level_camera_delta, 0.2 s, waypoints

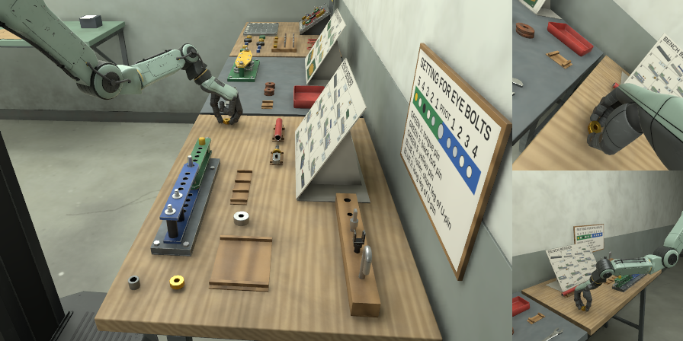R -115 603 1411, 1 100 0, 100 -1 -9, 23, tips 19 34 149, 31 75 151, 8 75 150, -13 49 71. Base. Camera 626, -1 50 86, 100 1 0

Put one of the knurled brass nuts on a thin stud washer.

R501484484500500500485t502510498i499493498m500497499r500501497 B500500500
